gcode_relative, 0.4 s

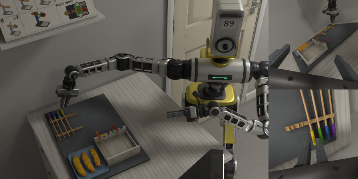R 170 -820 65, 20 -31 -93, 51 -78 37, 13. L 316 -245 166, 10 -99 -12, -77 -1 -64, 110. Base. Camera 1477 -255 1258, -77 -10 -63, -10 99 -4

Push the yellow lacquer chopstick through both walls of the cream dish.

T1 G91 G1 X6.3 Y-10.1 Z-29.4 A0.0 B0.0 C0.5 S13.1
